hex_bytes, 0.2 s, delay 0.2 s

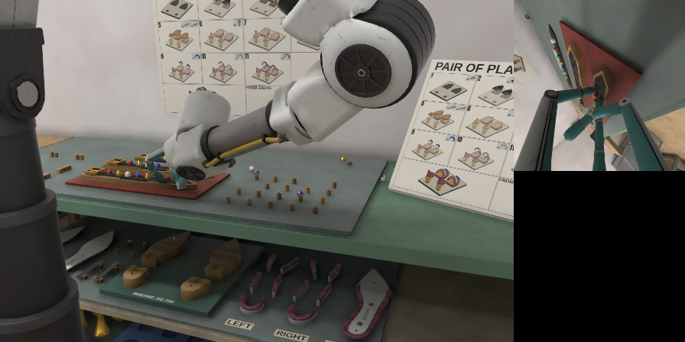R -199 327 992, -37 59 71, -62 41 -67, 39, tips 0 -17 200, -38 -22 123, -15 8 200. Base. Camera 361, -1 30 95, 100 3 0

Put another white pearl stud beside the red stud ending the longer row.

7BA7977BD7F582A820C74800800800800800800800800800800800800
